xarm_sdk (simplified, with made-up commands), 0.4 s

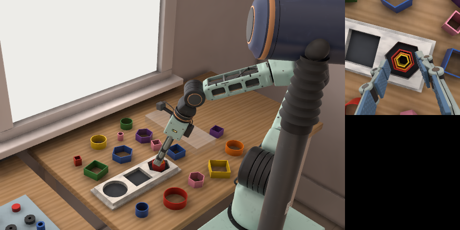R 466 -71 68, 29 16 -94, 49 -87 1, 51. Base. Camera -376 784 970, 58 -62 -52, -70 -71 7
arm.set_servo_cartesian([465.7, -71.4, 67.8, 179.7, -19.5, 29.7])
arm.set_gripper_position(312)
base.move(0.0, 0.0, 0.0)

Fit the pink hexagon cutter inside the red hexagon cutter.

arm.set_servo_cartesian([417.4, -88.7, 76.7, 181.1, -12.3, 19.0])
arm.set_gripper_position(396)
